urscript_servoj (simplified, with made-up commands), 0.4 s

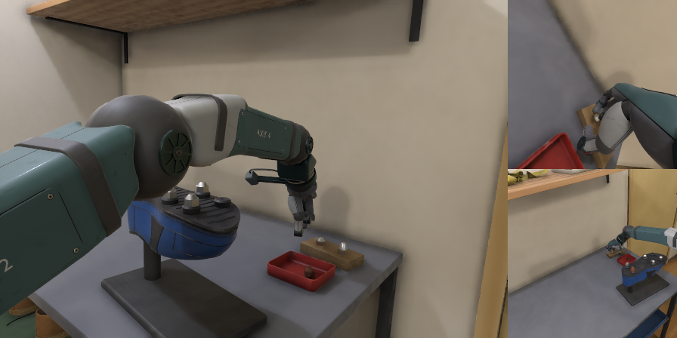R joints -30 60 39 43 -12, 737 395 56, 8 -10 -99, 77 63 0, 18, tips 17 23 106, 17 69 107, 6 43 74. Torso joints 468. Base. Camera 253 -186 328, 51 84 -17, 86 -51 4
servoj([-0.5181, 1.0543, 0.6820, 0.7479, -0.2114])
rq_move(207)
set_thumb([0.017, 0.023, 0.106])
set_index([0.017, 0.069, 0.107])
set_middle([0.006, 0.043, 0.074])
set_torso([0.468])
set_base([0.000, 0.000, 0.0000])

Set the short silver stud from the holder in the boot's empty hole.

servoj([-0.5193, 1.0478, 0.6919, 0.7446, -0.2105])
rq_move(213)
set_thumb([0.017, 0.026, 0.106])
set_index([0.017, 0.069, 0.108])
set_middle([0.006, 0.043, 0.073])
set_base([0.046, 0.000, -0.0002])
